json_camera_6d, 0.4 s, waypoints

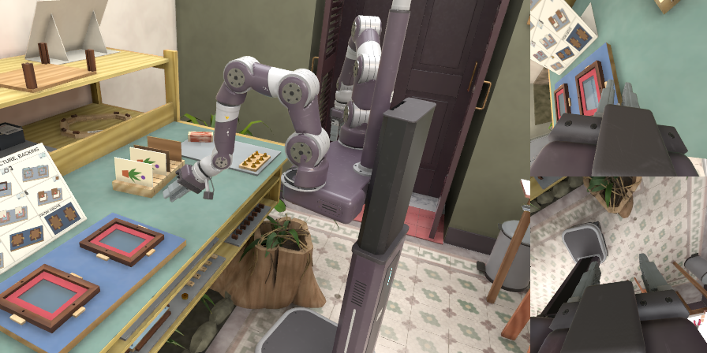R 312 -175 1710, -6 88 47, 58 -35 73, 71. L -310 61 1303, -79 54 28, 54 42 73, 19. Base. Camera 786, 6 -89 -46
{"right": {"position": [0.312, -0.175, 1.710], "rotation": [-0.811, -0.319, 0.490, 0.582, -0.351, 0.734], "gripper": 0.071}, "left": {"position": [-0.310, 0.061, 1.303], "rotation": [-0.283, -0.729, 0.623, 0.540, 0.415, 0.732], "gripper": 0.019}, "base": [0.000, 0.000, 0.000]}

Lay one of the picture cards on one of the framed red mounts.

{"right": {"position": [0.312, -0.175, 1.711], "rotation": [-0.811, -0.319, 0.490, 0.582, -0.349, 0.735], "gripper": 0.071}, "left": {"position": [-0.316, 0.005, 1.413], "rotation": [-0.398, -0.906, 0.142, 0.406, -0.035, 0.913], "gripper": 0.019}, "base": [0.000, 0.000, 0.000]}
